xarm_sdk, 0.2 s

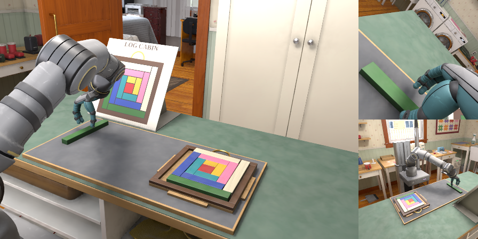R 526 199 53, 0 0 -100, 6 100 0, 42, tips 13 12 105, 18 67 106, 3 66 106. Base. Camera -163 -468 466, 82 40 -39, 45 -89 4
arm.set_servo_cartesian([525.7, 198.8, 53.0, -180.0, 0.2, 176.5])
arm.set_gripper_position(442)
arm.move_thumb(13.0, 12.0, 104.7)
arm.move_index(18.1, 66.7, 105.7)
arm.move_middle(3.3, 66.4, 105.6)
base.move(0.0, 0.0, 0.0)

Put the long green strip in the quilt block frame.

arm.set_servo_cartesian([525.6, 199.3, 33.3, -179.9, -0.1, 176.5])
arm.set_gripper_position(340)
arm.move_thumb(13.0, 16.5, 104.7)
arm.move_index(18.1, 62.3, 105.7)
arm.move_middle(3.3, 61.1, 105.6)
base.move(0.1, 0.0, 0.0)
